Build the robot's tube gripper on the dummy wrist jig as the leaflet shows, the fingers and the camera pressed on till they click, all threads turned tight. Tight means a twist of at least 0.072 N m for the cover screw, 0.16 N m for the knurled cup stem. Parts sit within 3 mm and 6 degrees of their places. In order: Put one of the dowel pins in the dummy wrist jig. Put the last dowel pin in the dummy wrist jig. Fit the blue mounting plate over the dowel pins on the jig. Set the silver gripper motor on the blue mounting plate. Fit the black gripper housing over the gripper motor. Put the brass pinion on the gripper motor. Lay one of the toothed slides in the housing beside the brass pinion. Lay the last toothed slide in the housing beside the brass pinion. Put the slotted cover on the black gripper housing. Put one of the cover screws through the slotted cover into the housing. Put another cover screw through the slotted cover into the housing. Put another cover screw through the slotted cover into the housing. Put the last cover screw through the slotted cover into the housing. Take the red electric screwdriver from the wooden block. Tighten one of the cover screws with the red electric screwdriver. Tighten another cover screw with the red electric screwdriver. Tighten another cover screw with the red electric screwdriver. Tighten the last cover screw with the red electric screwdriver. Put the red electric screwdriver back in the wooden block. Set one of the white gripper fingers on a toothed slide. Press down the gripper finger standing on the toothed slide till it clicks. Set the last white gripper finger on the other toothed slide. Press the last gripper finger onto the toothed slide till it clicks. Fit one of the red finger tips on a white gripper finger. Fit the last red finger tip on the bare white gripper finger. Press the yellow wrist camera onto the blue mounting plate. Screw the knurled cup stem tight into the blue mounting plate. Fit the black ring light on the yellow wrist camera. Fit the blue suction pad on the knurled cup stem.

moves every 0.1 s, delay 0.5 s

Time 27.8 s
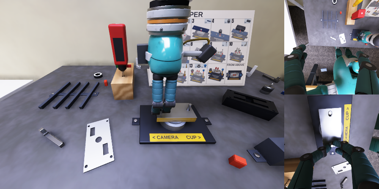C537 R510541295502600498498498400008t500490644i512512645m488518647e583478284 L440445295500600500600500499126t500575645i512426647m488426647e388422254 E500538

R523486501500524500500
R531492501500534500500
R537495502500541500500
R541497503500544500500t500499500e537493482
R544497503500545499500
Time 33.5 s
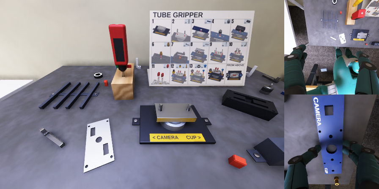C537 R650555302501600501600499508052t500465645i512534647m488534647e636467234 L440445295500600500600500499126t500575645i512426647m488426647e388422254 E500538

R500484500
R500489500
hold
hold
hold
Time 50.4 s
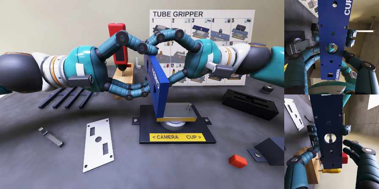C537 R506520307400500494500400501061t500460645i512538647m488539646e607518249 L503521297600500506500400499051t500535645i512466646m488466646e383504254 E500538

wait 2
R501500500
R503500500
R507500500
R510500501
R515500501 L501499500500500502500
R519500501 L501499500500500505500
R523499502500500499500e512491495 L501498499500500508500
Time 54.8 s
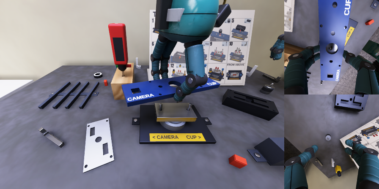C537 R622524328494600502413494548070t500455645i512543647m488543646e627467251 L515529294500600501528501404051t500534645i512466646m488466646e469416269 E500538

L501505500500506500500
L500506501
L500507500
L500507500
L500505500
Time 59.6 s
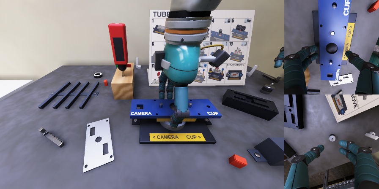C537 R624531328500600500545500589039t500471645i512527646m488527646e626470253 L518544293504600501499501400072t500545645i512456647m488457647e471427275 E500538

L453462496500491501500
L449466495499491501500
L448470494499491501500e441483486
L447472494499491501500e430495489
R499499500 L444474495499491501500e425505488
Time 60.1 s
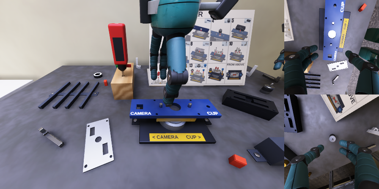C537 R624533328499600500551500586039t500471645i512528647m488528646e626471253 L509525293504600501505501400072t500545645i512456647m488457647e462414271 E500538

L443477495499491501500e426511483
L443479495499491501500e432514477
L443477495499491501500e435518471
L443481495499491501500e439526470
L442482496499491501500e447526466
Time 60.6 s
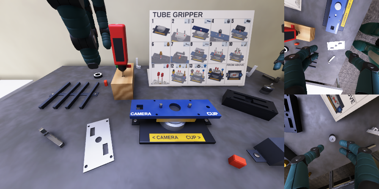C537 R624533328499600500551500586039t500471645i512528647m488528646e626471253 L480507290503600501522501402072t500545645i512456647m488457647e430402262 E500538

L442484496499491501500e455528465
L445487496499490501500
L451491496499491502500
L460493497500492502500
L471499499499494501500
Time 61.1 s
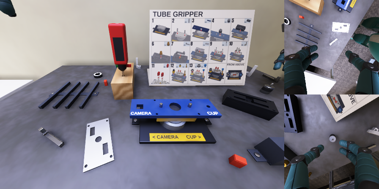C537 R624533328499600500551500586040t500471645i512528647m488528646e626471253 L448495288502600501539500408072t500545645i512456647m488457647e392411248 E500538

L481503499499497501500
L490503500500498501500
hold
hold
hold
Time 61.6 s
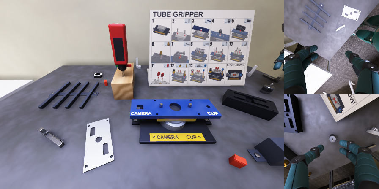C537 R624533328500600500551500586040t500471645i512528647m488528646e626471253 L421489286501600501554500416072t500545645i512456647m488457647e372425230 E500538

R501511500
R502522501
R501531501
R501534500
R500530500
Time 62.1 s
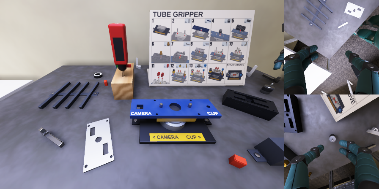C537 R624533328500600500551500586040t500471645i512528647m488528646e626471253 L418490286500600500556500417072t500545645i512456647m488457647e370428228 E500538

R500521500
R500511500 L500500500
hold
hold
hold
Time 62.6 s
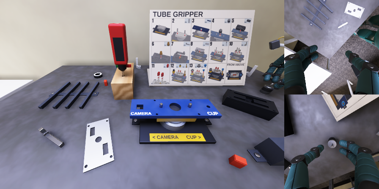C537 R624547328499600500551500586040t500471645i512528647m488528646e625477254 L418490286500600500556500417072t500545645i512456647m488457647e370428228 E500538

Rt500508500i500491500m500492500
R500499500t500512500i500488500m500489500
Rt500506500i500496500m500496500
Rt500508497i500493498m500494498
Rt500518492i500485494m500486495
R500500501t500528486i500477491m500478492
R500498501t500528486i500476490m500478492
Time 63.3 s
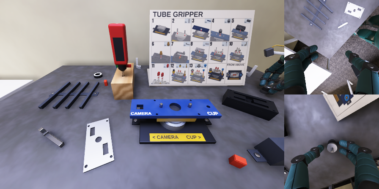C537 R624551328500600500551500586037t500472645i512526647m488527646e624479254 L418490286500600500556500417072t500545645i512456647m488457647e370428228 E500538

R500495500t500525488i500478491m500481493
R500492500t500519492i500483494m500486495
R500490500t500518492
R500487500
R500485500t500521490i500480492m500484494
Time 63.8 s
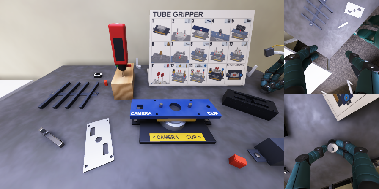C537 R624551329500600500551500586018t500483644i512518646m488517645e624479255 L418490286500600500556500417072t500545645i512456647m488457647e370428228 E500538

R499488500t500524488i500478491m500481492
Rt500527486i500476490m500479491
R500499500
hold
hold
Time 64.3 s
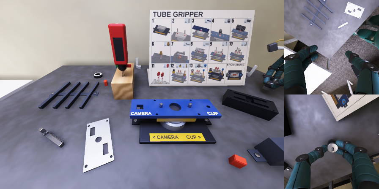C537 R624547329500600500551500586018t500483644i512518646m488517646e624477254 L418490286500600500556500417072t500545645i512456647m488457647e370428228 E500538

R496490498e502491498
R489480496500500499500
R476477492
R462479487
R451481483500500500500
R444484480
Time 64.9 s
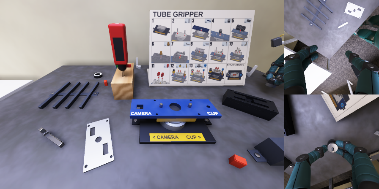C537 R624544329500600500551500586017t500483644i512518646m488517645e625476254 L418490286500600500556500417072t500545645i512456647m488457647e370428228 E500538

R439488479500500499500t500526487m500480491
R439491479
R438494480501500500500e491500513
R438496479e487502518
R438497479e483507523
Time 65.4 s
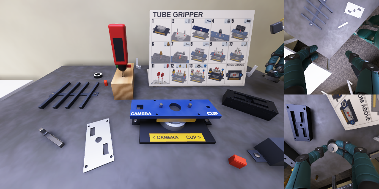C537 R608533323501600501551499586017t500483644i512518646m488517645e627470251 L418490286500600500556500417072t500545645i512456647m488457647e370428228 E500538

R438499479500500500500e477510527
R439500479e472510529
R439501480e466510530
R439504479500501500500
R441504480
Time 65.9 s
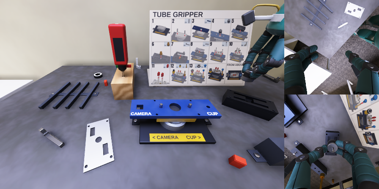C537 R574528312502600502551497586017t500483644i512518646m488517645e624470256 L418490286500600500556500417072t500545645i512456647m488457647e370428228 E500538

R449507482500500500500
R459509486
R474513491500500500500
R487514496
R495509498
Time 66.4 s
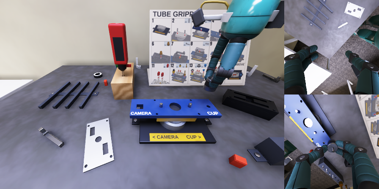C537 R539528300503600503552496586017t500483644i512518646m488517645e607475272 L418490286500600500556500417072t500545645i512456647m488457647e370428228 E500538

hold
hold
R502501500
R503502500
R502502500
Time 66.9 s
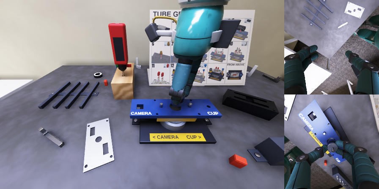C537 R520534294504600503552496586017t500483644i512518646m488517645e592482280 L418490286500600500556500417072t500545645i512456647m488457647e370428228 E500538

hold
hold
hold
hold
R499500499
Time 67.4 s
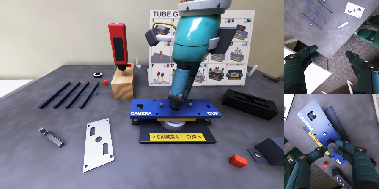C537 R520535294504600503552496586017t500483644i512518646m488517645e592482280 L418490286500600500556500417072t500545645i512456647m488457647e370428228 E500538

R499501499
R500502500
R500503500
R500503500
R500504500
R500505500
R500504500
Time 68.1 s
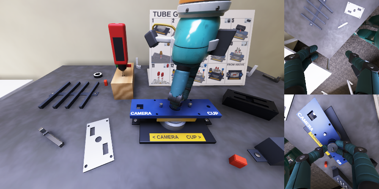C537 R520536294504600503552496586017t500483644i512518646m488517645e592483280 L418490286500600500556500417072t500545645i512456647m488457647e370428228 E500538

R500502500
hold
hold
Rt500513495i500488496m500489496
Rt500499500i500499500m500499500
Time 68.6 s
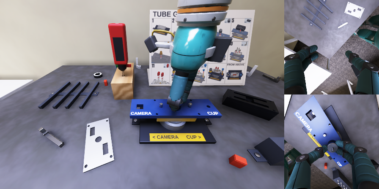C537 R520538294504600503551496586017t500483644i512518646m488517645e592484280 L418490286500600500556500417072t500545645i512456647m488457647e370428228 E500538

Rt500499500i500501500m500501500
Rt500498500i500503500m500503500
R500500500t500497500i500504500m500504500
Rt500492500i500508500m500509500
Rt500482501i500516500m500518501
Rt500476501i500522500m500523501
Ri500519500m500519501
R500498500t500489500
R500491500
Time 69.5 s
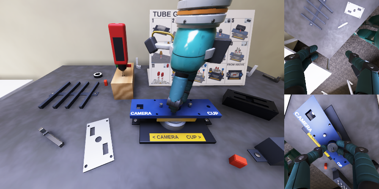C537 R520539294504600503551496586024t500480645i512521647m488520646e592484280 L418490286500600500556500417072t500545645i512456647m488457647e370428228 E500538

R502482500t500498500
R508474502
R518472505500501500500
R536480509499502501500
R551490512499503501500
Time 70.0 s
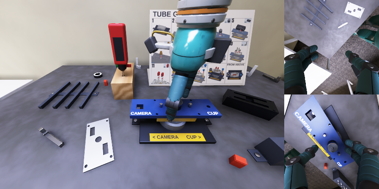C537 R520538294504600503551496586072t500455646i512544647m488544647e592484280 L418490286500600500556500417072t500545645i512456647m488457647e370428228 E500538

R558497514499503501500
R559499515499503501500e542487467
R559502514499503500500
R558505514500503500500
R557508514499503501500
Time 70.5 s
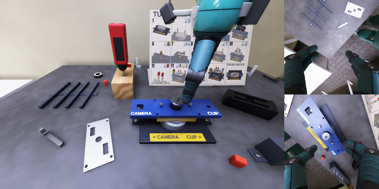C537 R529526296503600503553496585075t500453646i512546647m488545647e600477277 L418490286500600500556500417072t500545645i512456647m488457647e370428228 E500538

R554509514499503501500
R546511511500503500500
R537513509500503500500
R523514506
R511514503
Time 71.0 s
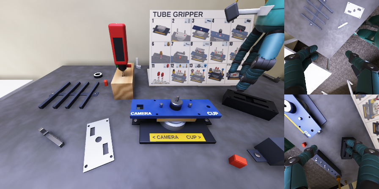C537 R562527303501600501558498582075t500453646i512546647m488545647e622471259 L418490286500600500556500417072t500545645i512456647m488457647e370428228 E500538

R504509501
hold
hold
hold
R499510499
